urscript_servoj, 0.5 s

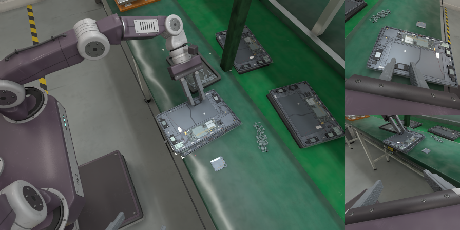R joints 76 28 134 53 67 4, 287 -305 837, 61 57 -55, 75 -63 19, 110. L joints 0 74 35 48 74 79, 608 5 789, 5 -71 -70, -100 -8 0, 36. Torso joints 505. Camera 377 -373 1456, 16 46 -87, 91 -40 -5
servoj([1.3271, 0.4864, 2.3368, 0.9232, 1.1661, 0.0776]) # right
rq_move(0) # right
servoj([0.0060, 1.2848, 0.6076, 0.8294, 1.2981, 1.3860]) # left
rq_move(171) # left
set_torso([0.505])

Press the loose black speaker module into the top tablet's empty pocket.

servoj([1.3282, 0.4863, 2.3370, 0.9223, 1.1666, 0.0771]) # right
servoj([0.0095, 1.1815, 0.8257, 0.9287, 1.1666, 1.3891]) # left
rq_move(177) # left
